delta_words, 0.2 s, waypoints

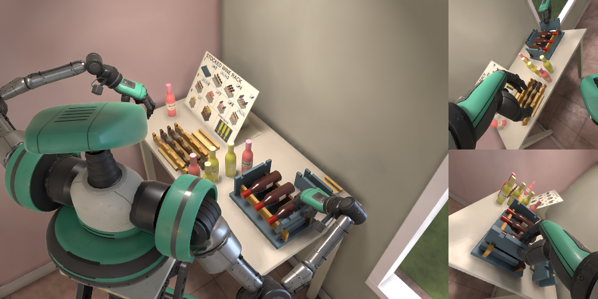R 259 957 680, -15 97 19, -56 -24 79, 6, tips 16 38 123, 23 59 125, 6 59 124, -10 41 58, -21 38 54. L -288 762 942, -1 100 1, -100 0 -9, 41, tips 15 -19 124, 24 -75 125, 6 -75 125, -10 -40 66, -22 -39 59. Base. Camera 1093, 0 70 71, 100 -1 0

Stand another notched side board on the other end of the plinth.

R down 6 near 1 tipaway 0 close 6t502521491i498488495m499490495r500500500l501500500 L right 0 close 1t500500500i500499500m500500500r500500500l500500500 B500500500
